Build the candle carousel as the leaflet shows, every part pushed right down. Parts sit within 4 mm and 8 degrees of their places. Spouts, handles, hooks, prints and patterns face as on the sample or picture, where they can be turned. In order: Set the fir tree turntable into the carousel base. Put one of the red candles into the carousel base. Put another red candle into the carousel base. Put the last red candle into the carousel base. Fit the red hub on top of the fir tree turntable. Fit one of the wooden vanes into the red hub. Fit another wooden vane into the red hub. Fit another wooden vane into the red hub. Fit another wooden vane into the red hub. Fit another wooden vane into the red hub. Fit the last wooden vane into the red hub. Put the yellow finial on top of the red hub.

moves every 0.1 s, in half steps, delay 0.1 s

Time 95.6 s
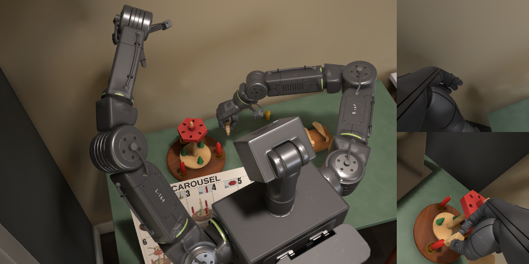C554 R501804481501600499400501493002t515528604i514547606m505538553r492536547l482535543e596749474 L447714474500600500548500412080t513510603i518411604m503410605r489410602l476412586e449696382

R363440546502530501500
R377464542504526502500
R410494531503520504500t501518493
R444514519503514504500
R475518509
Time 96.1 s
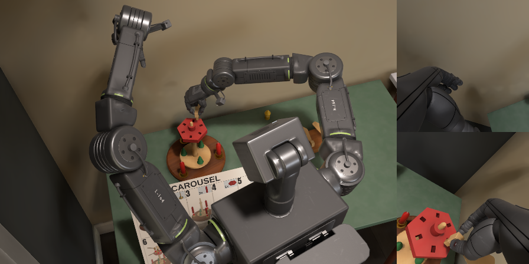C554 R479798489501600500400501510002t514528604i514547606m505538553r492536547l482535543e576746476 L447714474500600500548500412080t513510603i518411604m503410605r489410602l476412586e449696382

R492514502
R498506499502502501500
hold
hold
hold
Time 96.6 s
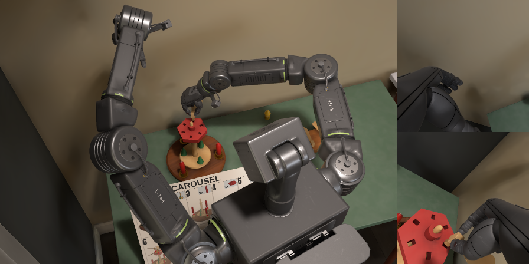C554 R478800489500600500401500512002t514528604i514547606m505538553r492536547l482535543e574746476 L447714474500600500548500412080t513510603i518411604m503410605r489410602l476412586e449696382

R501502498504496502500
R501506498505494503500
R500508500510492503500
R500508500510492503500e500500500
R500508500
R500506500504496502500
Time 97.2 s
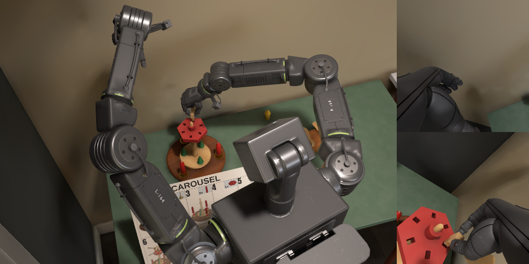C554 R478801490498600505400498507002t514528604i514547606m505538553r492536547l482535543e575747476 L447714474500600500548500412080t513510603i518411604m503410605r489410602l476412586e449696382

R501506498
R501506498t500518493
R501506498
R501508498
R501508498
